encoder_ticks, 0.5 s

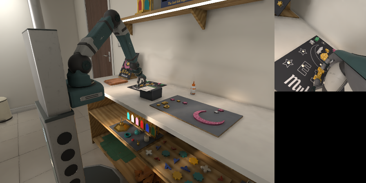R joints -12 40 112 -9 11, 608 142 17, -1 12 -99, 100 6 0, 19, tips 17 23 107, 17 69 108, 6 44 64. Torso joints 615. Base. Camera -206 -765 379, 61 72 -32, 76 -65 -2
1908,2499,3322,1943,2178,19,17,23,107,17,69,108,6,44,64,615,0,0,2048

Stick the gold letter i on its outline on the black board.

1907,2514,3316,1934,2179,4,17,25,106,18,66,107,6,44,64,615,0,0,2048
